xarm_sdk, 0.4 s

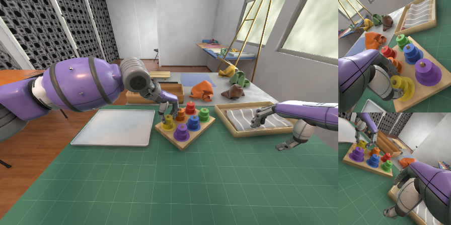R 433 -274 122, 16 7 -98, 92 36 18, 60, tips 15 9 125, 21 84 125, 4 84 125, -13 85 122. L 573 2 67, 0 0 -100, -69 72 0, 28, tips 16 -23 125, 24 -66 125, 5 -67 125, -10 -43 56. Base. Head 0 37. Camera 220 0 360, 80 0 -60, 0 -100 0
right.set_servo_cartesian([433.3, -274.4, 122.2, 169.8, -0.1, 111.6])
right.set_gripper_position(529)
right.move_thumb(15.0, 9.4, 124.6)
right.move_index(20.7, 84.3, 125.3)
right.move_middle(3.9, 84.0, 125.4)
right.move_ring(-12.9, 84.7, 121.8)
left.set_servo_cartesian([572.6, 2.4, 67.4, -179.8, 0.2, -136.2])
left.set_gripper_position(249)
left.move_thumb(15.9, -23.4, 124.5)
left.move_index(23.9, -66.4, 125.1)
left.move_middle(5.4, -66.8, 124.9)
left.move_ring(-9.9, -42.7, 55.6)
base.move(0.0, 0.0, 0.0)
head.move(0.0, 37.2)

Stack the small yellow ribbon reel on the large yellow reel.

right.move_thumb(15.0, 9.7, 124.6)
right.move_index(20.7, 84.4, 125.3)
right.move_middle(3.9, 84.1, 125.4)
right.move_ring(-12.9, 84.8, 121.8)
left.set_servo_cartesian([572.5, 2.4, 65.0, -179.9, 0.2, -136.2])
left.set_gripper_position(121)
left.move_thumb(15.8, -25.5, 124.5)
left.move_index(23.9, -65.4, 125.1)
left.move_middle(5.4, -65.8, 124.9)
left.move_ring(-9.9, -42.3, 56.2)
base.move(-0.1, -0.2, 0.0)
head.move(0.1, 37.2)
